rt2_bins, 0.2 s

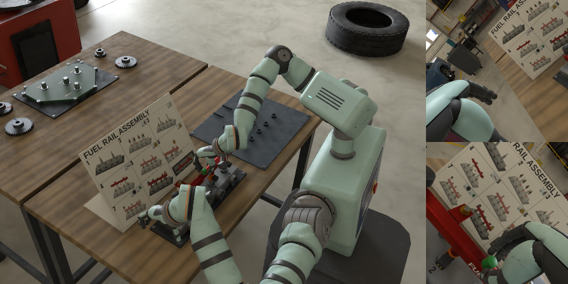R 438 74 150, 0 0 -100, 100 -2 0, 20, tips 12 23 104, 20 56 105, 5 56 106. L 359 425 273, 0 0 -100, -100 0 0, 81, tips 13 10 103, 18 -89 104, 3 -89 105. Base. Camera -67 970 1170, 35 -67 -66, -87 -49 3

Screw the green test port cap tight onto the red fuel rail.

0 127 127 137 128 128 128 116 128 119 128 128 137 128 128 137 128 128 128 128 128 128 128 0 128 128 128 128 128 128 128 128 128 128 128 128
